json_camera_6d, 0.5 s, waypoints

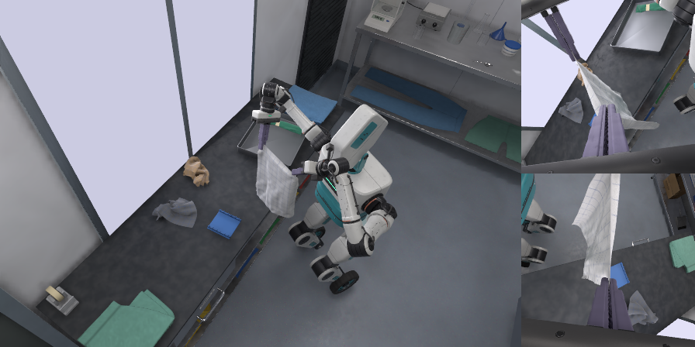R 6 -122 1659, -14 92 38, -78 13 -61, 2. L 149 -5 1546, -52 8 85, 85 13 51, 3. Base. Camera 1639, 6 -62 -78
{"right": {"position": [0.006, -0.122, 1.659], "rotation": [0.605, 0.382, -0.698, -0.783, 0.130, -0.608], "gripper": 0.002}, "left": {"position": [0.149, -0.005, 1.546], "rotation": [0.071, -0.988, 0.137, 0.850, 0.132, 0.511], "gripper": 0.003}, "base": [0.000, 0.000, 0.000]}

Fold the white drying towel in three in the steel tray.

{"right": {"position": [0.005, -0.123, 1.660], "rotation": [0.605, 0.384, -0.697, -0.783, 0.128, -0.609], "gripper": 0.000}, "left": {"position": [0.149, -0.005, 1.546], "rotation": [0.070, -0.988, 0.139, 0.849, 0.132, 0.511], "gripper": 0.000}, "base": [-0.018, 0.003, -0.291]}
